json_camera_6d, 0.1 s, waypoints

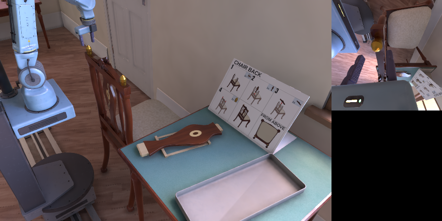R -396 -377 1458, -1 79 62, 68 -45 58, 53. Base. Camera 1645, 0 -78 -62
{"arm": {"position": [-0.396, -0.377, 1.458], "rotation": [-0.732, -0.422, 0.534, 0.681, -0.447, 0.580], "gripper": 0.053}, "base": [0.000, 0.000, 0.000]}

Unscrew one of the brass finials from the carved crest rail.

{"arm": {"position": [-0.392, -0.359, 1.462], "rotation": [-0.392, -0.568, 0.724, 0.920, -0.242, 0.309], "gripper": 0.053}, "base": [0.000, 0.000, 0.000]}
